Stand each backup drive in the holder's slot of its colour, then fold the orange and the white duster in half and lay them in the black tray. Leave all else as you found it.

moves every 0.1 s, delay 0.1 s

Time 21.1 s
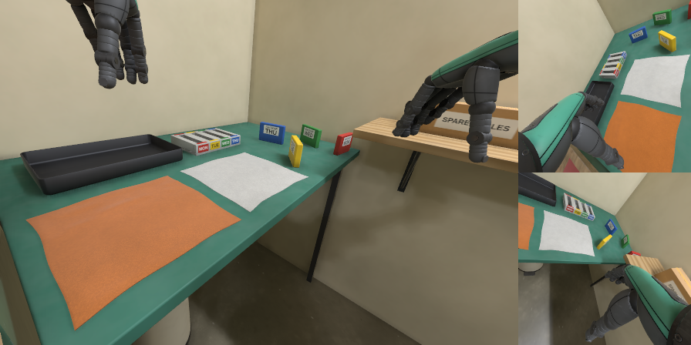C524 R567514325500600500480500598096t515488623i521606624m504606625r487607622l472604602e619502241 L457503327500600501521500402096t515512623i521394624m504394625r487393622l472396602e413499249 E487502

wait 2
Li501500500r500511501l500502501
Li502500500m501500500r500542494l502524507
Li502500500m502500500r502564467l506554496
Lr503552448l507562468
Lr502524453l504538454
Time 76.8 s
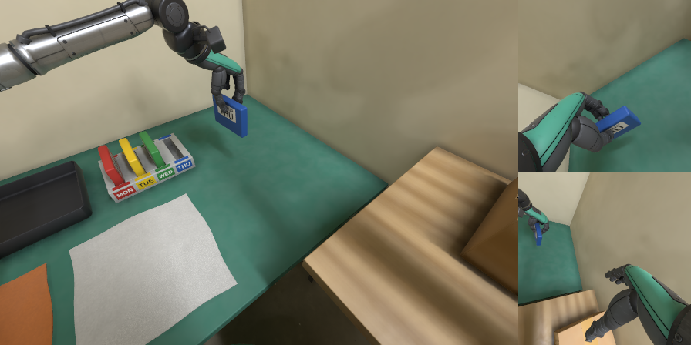C546 R568491296500600500510500600096t515488623i521606624m504606625r487607622l472604602e610485211 L480563372495600499431496427016t514470624i525439626m506438625r490458556l478459551e409527295 E506538

L450497502497506507500
L450497503497507507500
L451497503497507508500e491497492
L452498502498506508500e491495492
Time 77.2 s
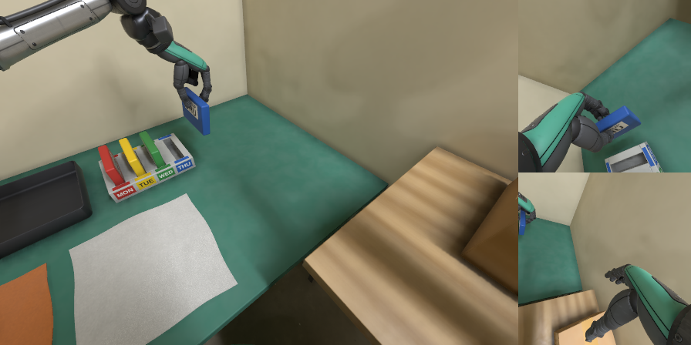C546 R568491296500600500510500600096t515488623i521606624m504606625r487607622l472604602e610485211 L458562373485599496425486435016t514470624i525439626m506438625r490458556l478459551e404527291 E506538

L458504502498505506500e493499494
L466513501498504505500e494504496
L480522501499503503500e495507497
L492528500499501502500
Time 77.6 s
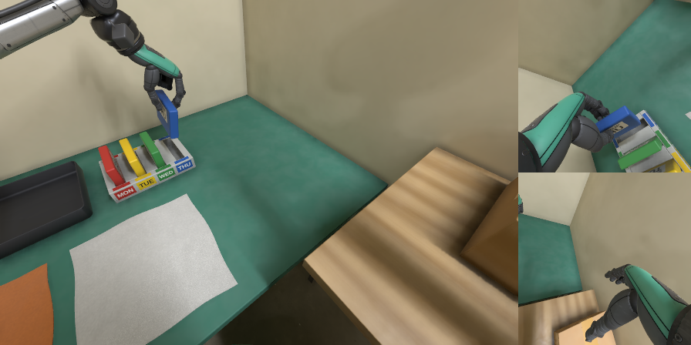C546 R568491296500600500510500600096t515488623i521606624m504606625r487607622l472604602e610485211 L441566374476597495423478441016t514470624i525439626m506438625r490458556l478459551e401527289 E506538

L499525500
L500520499
L500510499
hold
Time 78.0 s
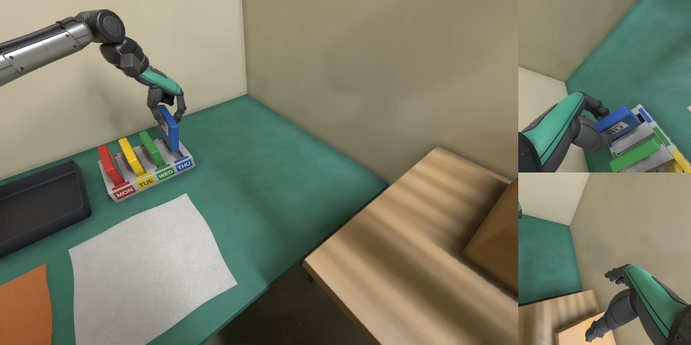C546 R568491296500600500510500600096t515488623i521606624m504606625r487607622l472604602e610485211 L440576374475597494423476441016t514470624i525439626m506438625r490458556l478459551e399530288 E506538

L501499500
hold
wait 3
L501498499
Lt503484495i497511496m500508496r500499500
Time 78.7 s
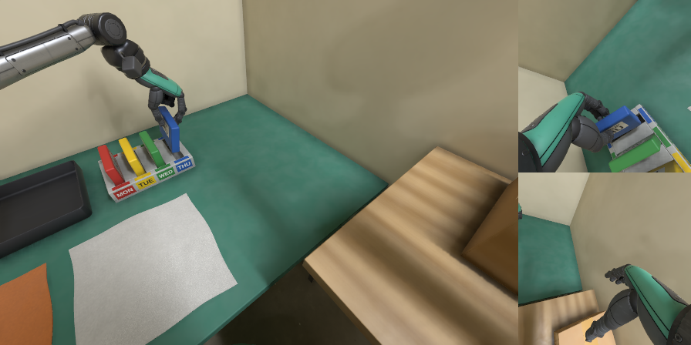C546 R568491296500600500510500600096t515488623i521606624m504606625r487607622l472604602e610485211 L440576374475597494423477441016t514470624i525439626m506438625r490458556l478459551e399531288 E506538

hold
hold
L500503500501498500500
L500507499501497499500
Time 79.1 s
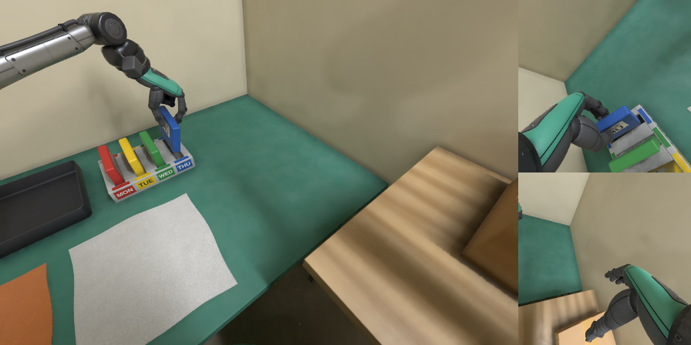C546 R568491296500600500510500600096t515488623i521606624m504606625r487607622l472604602e610485211 L440576374475597494423477441016t515470624i523439626m506439625r490457556l478459551e399531288 E506538

L500508499
L500505500500499500500
L502503500
L503502499
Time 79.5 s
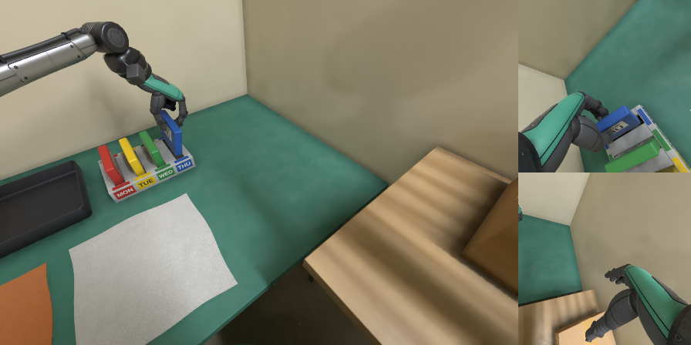C546 R568491296500600500510500600096t515488623i521606624m504606625r487607622l472604602e610485211 L440579374476597494424478439016t515470624i523439626m506439625r490457556l478459551e399532287 E506538

L503501498501500499500
L501501497502500497500
L497501495504500494500
L494502494506500491500
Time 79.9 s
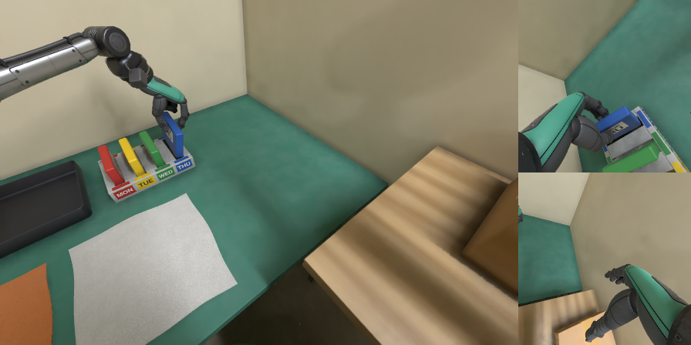C546 R568491296500600500510500600096t515488623i521606624m504606625r487607622l472604602e610485211 L441581373478597496424480438016t514470624i523439626m506439625r490457556l478459551e398533287 E506538

L492504494507500489500
L492506496506500489500
L493509499502499490500
L494510502498499492500
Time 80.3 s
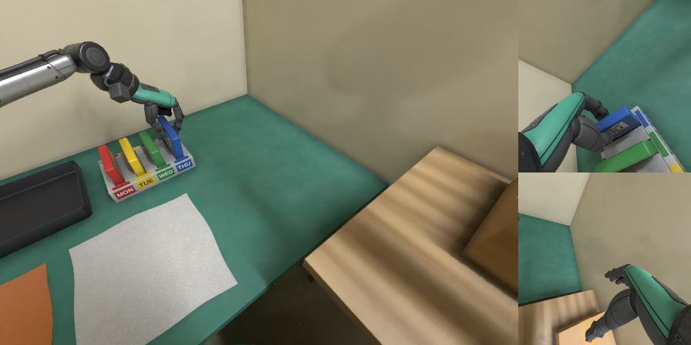C546 R568491296500600500510500600096t515488623i521606624m504606625r487607622l472604602e610485211 L438583371492600505422496437016t514470624i523439626m506439625r490457556l478459551e390536279 E506538

L496512502497500495500i499510497
L498512502497500497500
L499507501
hold
